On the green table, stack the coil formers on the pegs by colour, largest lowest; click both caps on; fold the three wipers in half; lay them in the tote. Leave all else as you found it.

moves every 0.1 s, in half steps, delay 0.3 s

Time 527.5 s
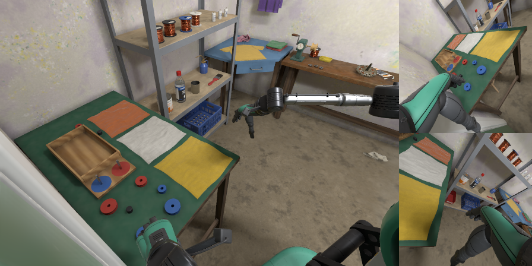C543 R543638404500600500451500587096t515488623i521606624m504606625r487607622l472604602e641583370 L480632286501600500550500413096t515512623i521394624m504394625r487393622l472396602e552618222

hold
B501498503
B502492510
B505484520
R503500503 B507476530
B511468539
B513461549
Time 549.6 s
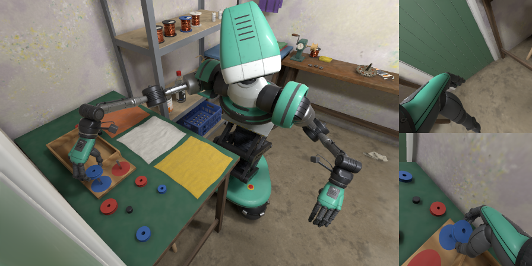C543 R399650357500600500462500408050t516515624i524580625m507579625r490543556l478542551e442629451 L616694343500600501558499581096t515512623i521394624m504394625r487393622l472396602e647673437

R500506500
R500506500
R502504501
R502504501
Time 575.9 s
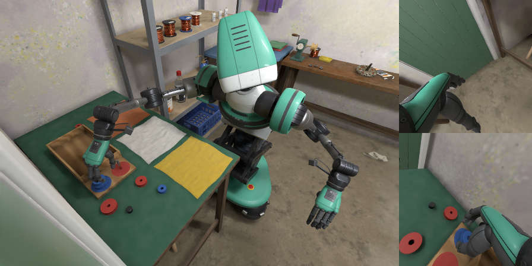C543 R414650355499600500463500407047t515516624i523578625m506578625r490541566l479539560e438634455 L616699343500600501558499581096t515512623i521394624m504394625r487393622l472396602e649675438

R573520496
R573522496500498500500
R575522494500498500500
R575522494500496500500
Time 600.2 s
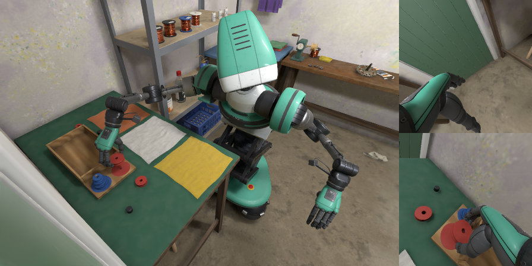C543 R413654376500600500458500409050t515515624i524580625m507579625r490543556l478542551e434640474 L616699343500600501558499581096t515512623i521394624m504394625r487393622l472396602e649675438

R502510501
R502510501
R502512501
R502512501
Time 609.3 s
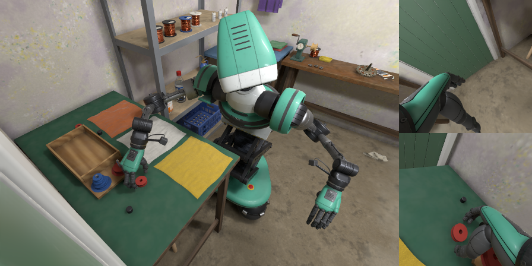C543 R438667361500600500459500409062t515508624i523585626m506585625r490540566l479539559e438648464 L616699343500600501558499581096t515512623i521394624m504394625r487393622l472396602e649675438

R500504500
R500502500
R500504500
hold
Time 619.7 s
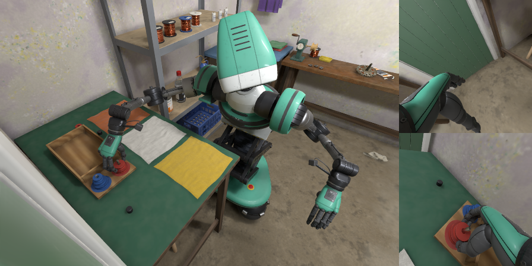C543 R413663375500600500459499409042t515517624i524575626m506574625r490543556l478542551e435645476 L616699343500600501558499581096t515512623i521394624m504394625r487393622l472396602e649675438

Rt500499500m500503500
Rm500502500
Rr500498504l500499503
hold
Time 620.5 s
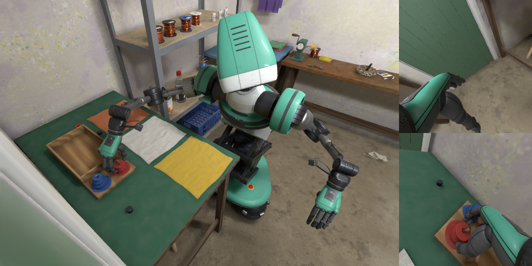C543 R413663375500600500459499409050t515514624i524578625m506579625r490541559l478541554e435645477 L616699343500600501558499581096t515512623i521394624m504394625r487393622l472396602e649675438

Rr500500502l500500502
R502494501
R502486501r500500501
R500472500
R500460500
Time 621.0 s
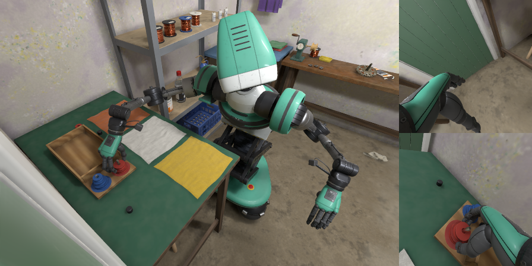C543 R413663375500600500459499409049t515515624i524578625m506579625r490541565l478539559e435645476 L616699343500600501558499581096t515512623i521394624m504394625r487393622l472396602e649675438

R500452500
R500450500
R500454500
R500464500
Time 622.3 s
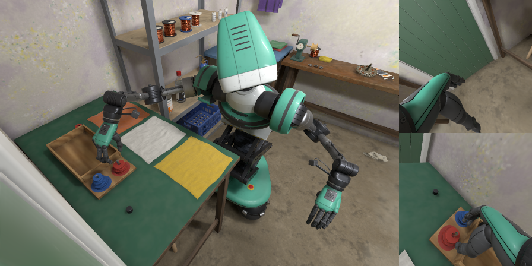C543 R413648376500600500459499409049t515515624i524578625m506579625r490541566l478539559e434640472 L616699343500600501558499581096t515512623i521394624m504394625r487393622l472396602e649675438

R471500541500506500500 B501506515
R468500549502508501500 B500506518
R464498556502508501500 B501507520
R462498559500508500500 B501508522
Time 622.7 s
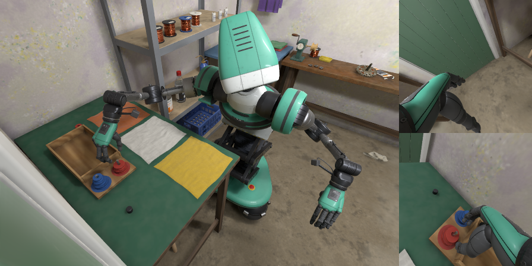C543 R413648376500600499459499409049t515515624i524578625m506579625r490541566l478539559e435640472 L620699343500600501556499583096t515512623i521394624m504394625r487393622l472396602e651675439

R459498562500508500500 B501509523
R458500564500510500500e498486558 B501509524
R456498565500510500500e500482560 B501509524
R458498564501510498500 B501508524
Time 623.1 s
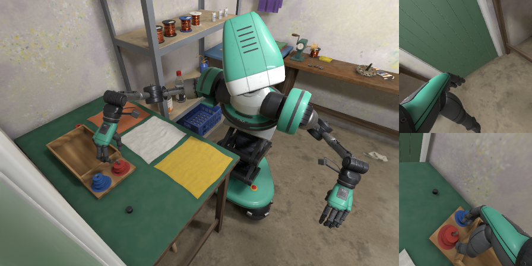C543 R413648376499600499459499409049t515515624i524578625m506579625r490541566l478539559e437639472 L630699344500600501551499586096t515512623i521394624m504394625r487393622l472396602e656675442

R459498562501508498500 B501508523
R462498559500508500500 B501508522
R463498555500508500500 B501508520
R468498549502508501500 B501507518
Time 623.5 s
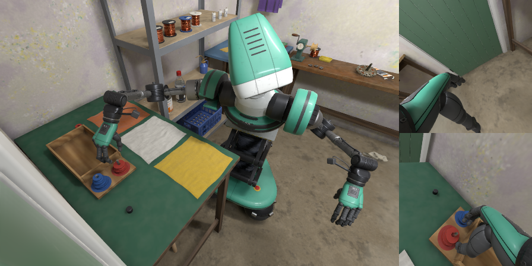C543 R413648376500600500459500409049t515515624i524578625m506579625r490541566l478539559e439637473 L640699346500600501546499589096t515512623i521394624m504394625r487393622l472396602e659675445

R470500543502506501500 B501506516
R475500534500504500500 B501505513
R481500526500504500500 B500503510
R489498517 B500502507
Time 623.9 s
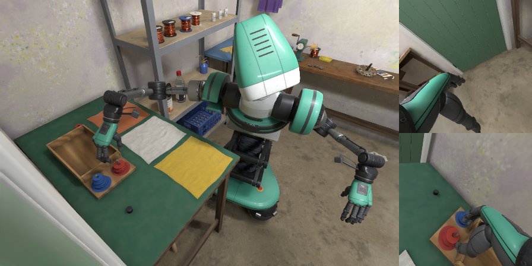C543 R413648375500600500459500409049t515515624i524578625m506579625r490541566l478539559e442634473 L650699348500600501541500591096t515512623i521394624m504394625r487393622l472396602e663675448

R494500511500502500500
hold
hold
hold
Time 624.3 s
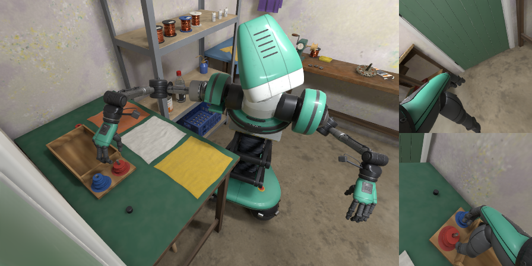C543 R413648375499600500459500409049t515515624i524578625m506579625r490541566l478539559e444631473 L655699350500600501538499593096t515512623i521394624m504394625r487393622l472396602e665675450

R500498500
hold
hold
R485500506500506500500
R469500513500512500500
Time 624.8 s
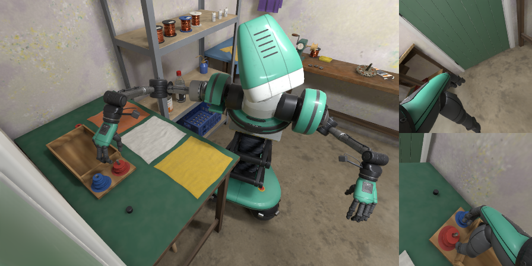C543 R413648375500600500459500409049t515515624i524578625m506579625r490541566l478539559e444631473 L655699350500600501538499593096t515512623i521394624m504394625r487393622l472396602e665675450

R448500522500522500500
R435498529500528500500
R426498533500530500500
R425500531500530500500
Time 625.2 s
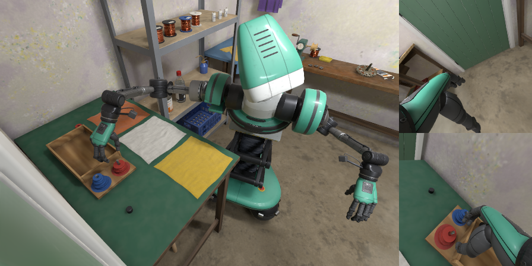C543 R409648377500600500454500411049t515515624i524578625m506579625r490541566l478539559e444631473 L655699350500600501538499593096t515512623i521394624m504394625r487393622l472396602e665675450

R426500530500530500500
R426500530500530500500
R428500531500530500500
R426500533500530503500
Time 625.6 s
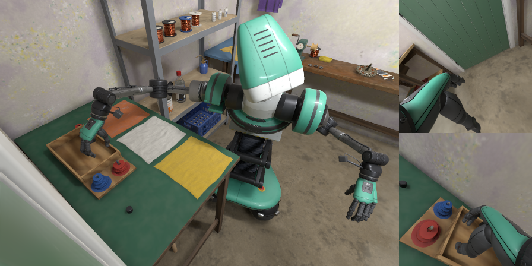C543 R394648383500600500436500423049t515515624i524578625m506579625r490541566l478539559e444631473 L655699350500600501538499593096t515512623i521394624m504394625r487393622l472396602e665675450

R429500535500528503500
R434498542500528500500
R441500550500524500500
R443500557500522503500
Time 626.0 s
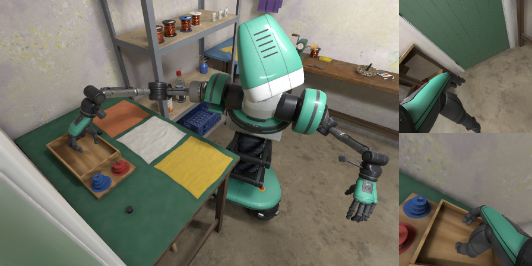C543 R379648389500600500421500438049t515515624i524578625m506579625r490541566l478539559e443632469 L655699350500600501538499593096t515512623i521394624m504394625r487393622l472396602e665675450

R445502561500520503500
R446500559502520501500
R446500559500520500500
R447500558500520500500
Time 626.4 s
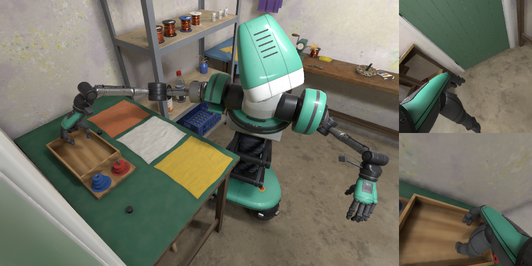C543 R367649400500600500412500452049t515515624i524578625m506579625r490541566l478539559e443632467 L655699350500600501538499593096t515512623i521394624m504394625r487393622l472396602e665675450

R447502560500520500500
R447502560502520501500
R452506564502520501500
R459510565502518501500
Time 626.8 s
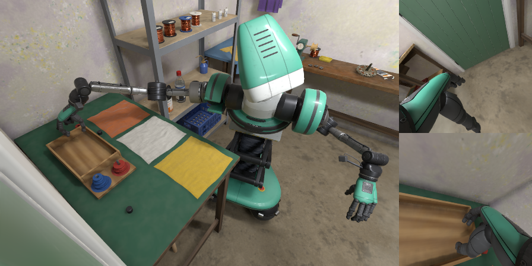C543 R356649412501600499406501465049t515515624i524578625m506579625r490541566l478539559e443632466 L655699350500600501538499593096t515512623i521394624m504394625r487393622l472396602e665675450

R463510570500516503500
R460510571500516503500
R460510571500516500500
R462516565500516500500
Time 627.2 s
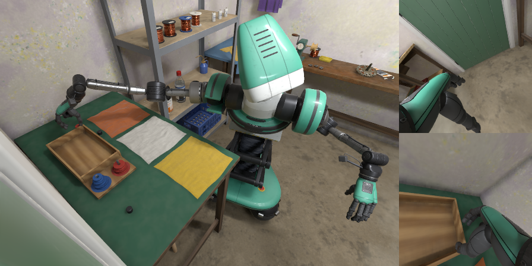C543 R346651425501600500403501478049t515515624i524578625m506579625r490541566l478539559e443630463 L655699350500600501538499593096t515512623i521394624m504394625r487393622l472396602e665675450

R471532554502512501500
R479546545502508501500
R485548534502506501500
R491538521
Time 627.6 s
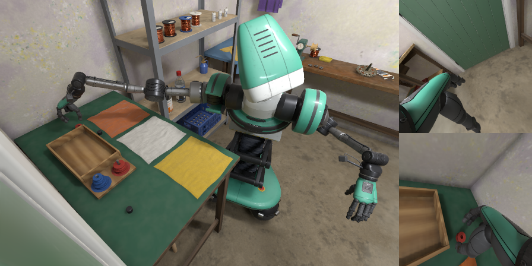C543 R338653439500600499401500489049t515515624i524578625m506579625r490541566l478539559e443626459 L655699350500600501538499593096t515512623i521394624m504394625r487393622l472396602e665675450

R495520509
R497506503
hold
hold
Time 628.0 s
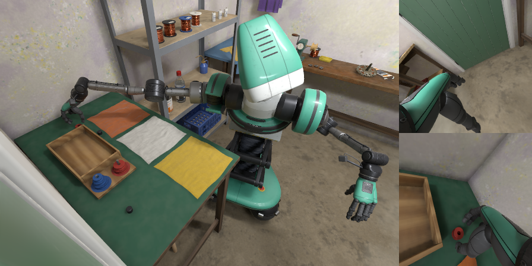C543 R336662445500600500400500492049t515515624i524578625m506579625r490541566l478539559e443626459 L655699350500600501538499593096t515512623i521394624m504394625r487393622l472396602e665675450

hold
R500504500500502500500
R499510502
R499518504500504500500
R496522505500504500500e500496490
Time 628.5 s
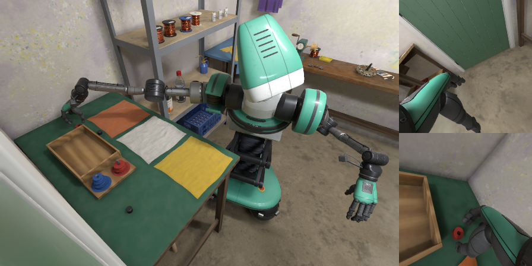C543 R336663445500600500400500492049t515515624i524578625m506579625r490541566l478539559e443626458 L655699350500600501538499593096t515512623i521394624m504394625r487393622l472396602e665675450

R498522506501504498500e501488483
R499514502500504500500e501484480
R500508500e499494489
R500502500
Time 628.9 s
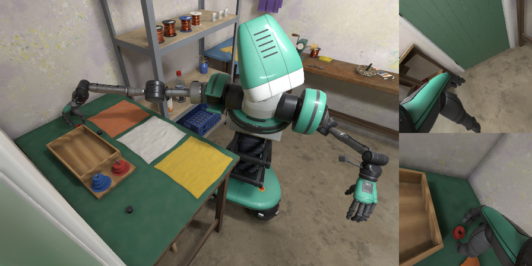C543 R335666446500600500400500494049t515515624i524578625m506579625r490541566l478539559e443627458 L655699350500600501538499593096t515512623i521394624m504394625r487393622l472396602e665675450

hold
hold
R500498500500500500500
R500502500
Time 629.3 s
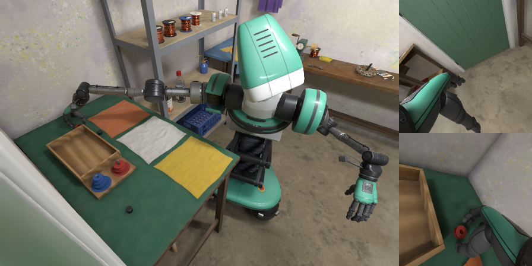C543 R335668446500600500400500496049t515515624i524578625m506579625r490541566l478539559e443625455 L655699350500600501538499593096t515512623i521394624m504394625r487393622l472396602e665675450

R500504500e499510504
R500506500
R500506500
R500504500
R502504501
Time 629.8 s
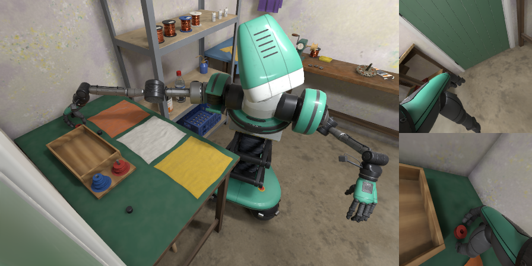C543 R335669446500600500400500496049t515515624i524578625m506579625r490541566l478539559e443625456 L655699350500600501538499593096t515512623i521394624m504394625r487393622l472396602e665675450

R502504501
R499504502
hold
R500502500
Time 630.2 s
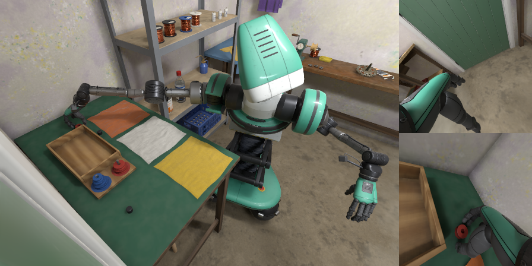C543 R335670446500600500400500496049t515515624i524578625m506579625r490541566l478539559e443626456 L655699350500600501538499593096t515512623i521394624m504394625r487393622l472396602e665675450

R500502500
R500504500
hold
R500502500e499508507
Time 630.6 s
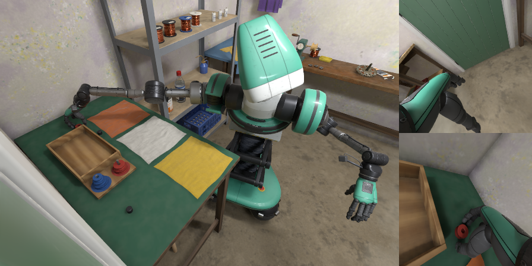C543 R335671446500600500400500496049t515515624i524578625m506579625r490541566l478539559e443626456 L655699350500600501538499593096t515512623i521394624m504394625r487393622l472396602e665675450

R500502500e501506506
R502504501
R500500500
hold
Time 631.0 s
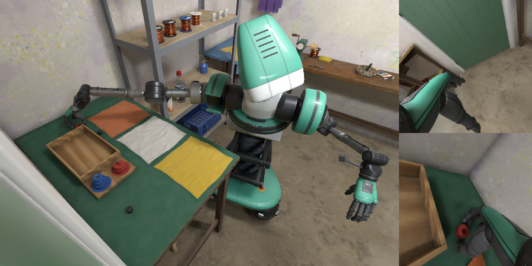C543 R335671446500600500400500496049t515515624i524578625m506579625r490541566l478539559e443627456 L655699350500600501538499593096t515512623i521394624m504394625r487393622l472396602e665675450

hold
hold
Ri500501500
hold
hold
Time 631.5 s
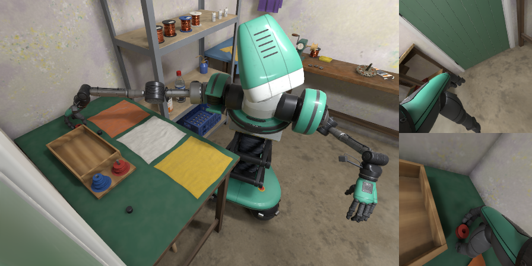C543 R335671446500600500400500496049t515515624i524579625m506579625r490541566l478539559e443627456 L655699350500600501538499593096t515512623i521394624m504394625r487393622l472396602e665675450

R502498501
Rt500504500i500496500m500496500
Rt500509500i500490500m500491500
Rt500512500i500488500m500488500
Rt500511500i500488500m500488500
Rt500509500i500494500m500495500
Rt500498499i499500499m500498500
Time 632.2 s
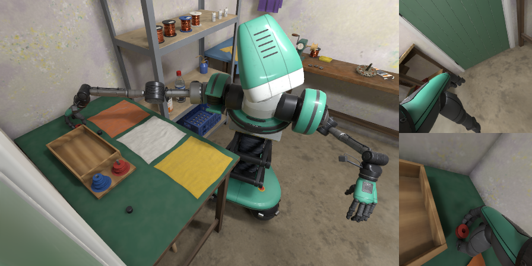C543 R335671446500600500400500496036t515521624i524572626m506573625r490541566l478539559e443627457 L655699350500600501538499593096t515512623i521394624m504394625r487393622l472396602e665675450

Rt501508498i499495499m500498499
Rt502517495i498490497m499493497r500500497l501500498
Rt502525493i498486497m499490496
Ri498486496r500500497l501500497
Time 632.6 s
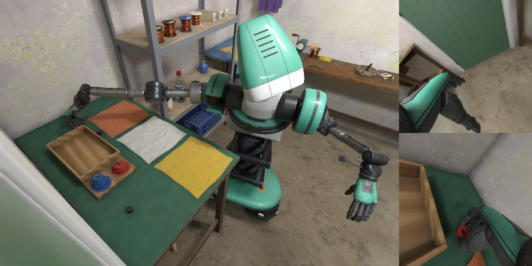C543 R335671446500600500400500496029t515523625i524568626m506566626r490541566l478539559e443627457 L655699350500600501538499593096t515512623i521394624m504394625r487393622l472396602e665675450

Rr500500497
Rl500500498
Rr500500497l500500498
hold
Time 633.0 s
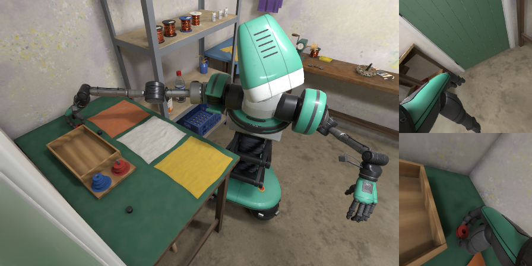C543 R335671446500600500400500496025t515526624i524567626m506565625r490540562l479540557e443627457 L655699350500600501538499593096t515512623i521394624m504394625r487393622l472396602e665675450

Rr500501497l500501498
hold
Rr499501498l500501498
R500494500
R503480503e499514523
R509462502499498502500r500501499l500501499
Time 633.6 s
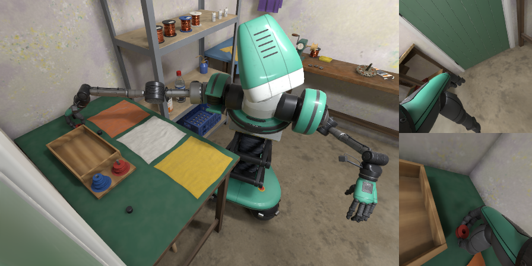C543 R335671446500600500400500496025t514526624i524567626m506565625r490541558l479541553e443627457 L655699350500600501538499593096t515512623i521394624m504394625r487393622l472396602e665675450

R515442497
R520426491500496500500
R523422488498494499500
R523432478498492499500
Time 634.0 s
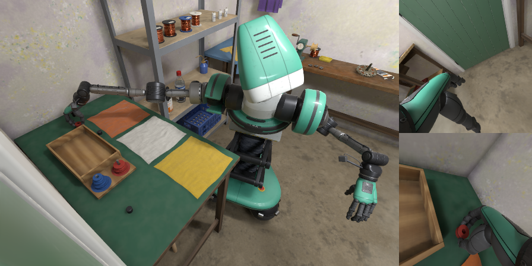C543 R336666446500600500400500495025t514526624i524567626m506565625r490542557l478542552e443630461 L655699350500600501538499593096t515512623i521394624m504394625r487393622l472396602e665675450

R527456458500488500500
R534478437500482500500
R537490430500480500500
R537490427500480500500
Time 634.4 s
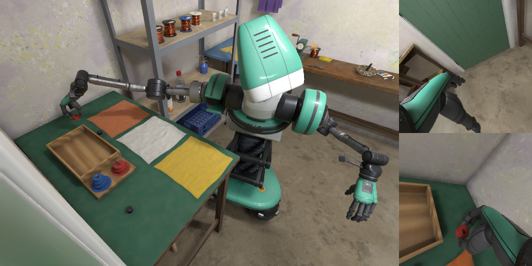C543 R340652443500600499400500491025t514526624i524567626m506565625r490542556l478542551e443628465 L655699350500600501538499593096t515512623i521394624m504394625r487393622l472396602e665675450

R537490427498480499500
R538492425498480499500
R542494431498480499500
R546496435500478500500
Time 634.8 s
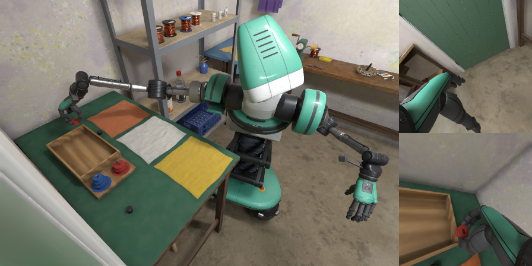C543 R348649428499600500403499478025t514526624i524567626m506565625r490542556l478542551e443631468 L655699350500600501538499593096t515512623i521394624m504394625r487393622l472396602e665675450

R551496438500476500500
R553498440500476500500
R553498440500476497500
R551498438500476497500
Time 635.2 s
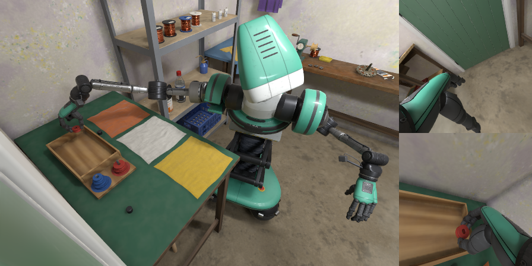C543 R357648414499600500407499463025t514526624i524567626m506565625r490542556l478542551e443632469 L655699350500600501538499593096t515512623i521394624m504394625r487393622l472396602e665675450

R552498437498476499500
R555500439498476499500
R557500443500476500500
R562500450500476500500
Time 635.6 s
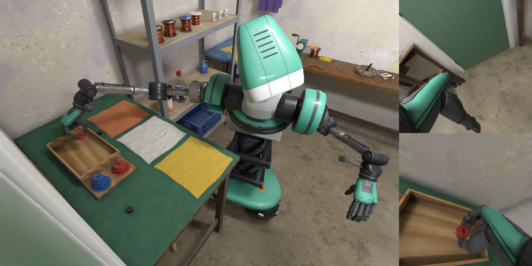C543 R367648401500600500415500448025t514526624i524567626m506565625r490542556l478542551e443633469 L655699350500600501538499593096t515512623i521394624m504394625r487393622l472396602e665675450

R567498460500476500500
R572498466498476499500
R574500467498476499500
R574500467498476499500
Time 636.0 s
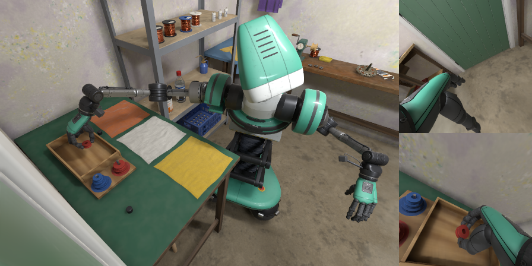C543 R379648390500600500425500434025t514526624i524567626m506565625r490542556l478542551e443634468 L655699350500600501538499593096t515512623i521394624m504394625r487393622l472396602e665675450

R574500467500476500500
R574500467501476498500
R574500467501476498500e500494503
R570500469498476499500e500496500
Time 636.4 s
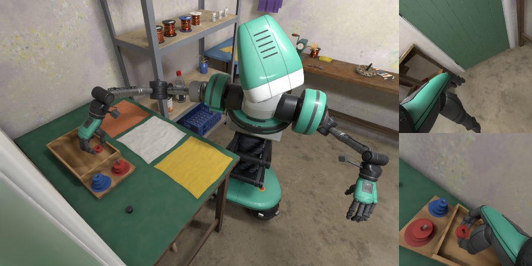C543 R394648383500600500437499423025t514526624i524567626m506565625r490542556l478542551e444633473 L655699350500600501538499593096t515512623i521394624m504394625r487393622l472396602e665675450

R556498476498482499500
R541502482498488499500
R520500491500494500500
hold
